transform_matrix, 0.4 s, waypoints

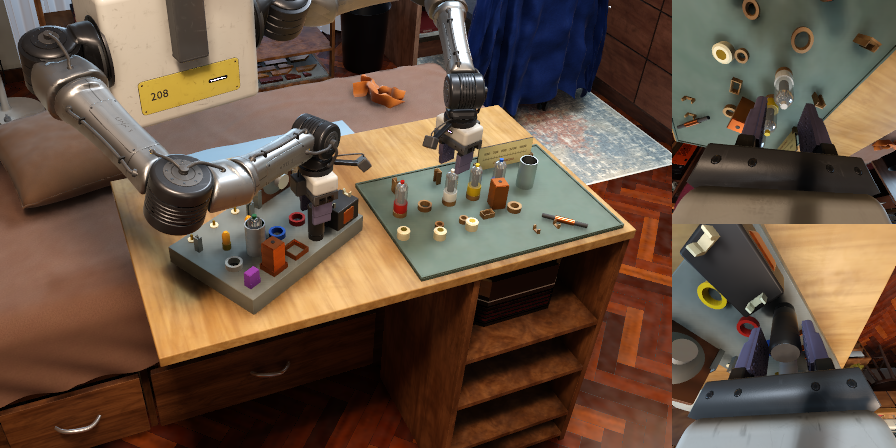R 307 148 893, 0 0 -100, 100 -8 0, 43. L 328 495 901, 0 0 -100, -100 -5 0, 40. Base. Camera 1344 -492 1829, -65 43 -62, 54 84 1
right matrix: 0.081 0.997 0.004 0.307 0.997 -0.081 -0.002 0.148 -0.002 0.004 -1.000 0.893; gripper: 0.043
left matrix: 0.049 -0.999 -0.001 0.328 -0.999 -0.049 0.002 0.495 -0.002 0.001 -1.000 0.901; gripper: 0.040
base: 0.000 0.000 0.000

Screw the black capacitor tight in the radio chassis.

right matrix: -0.692 0.722 0.004 0.307 0.722 0.692 0.000 0.148 -0.003 0.003 -1.000 0.893
left matrix: 0.048 -0.999 -0.007 0.328 -0.999 -0.048 -0.006 0.494 0.006 0.007 -1.000 0.901
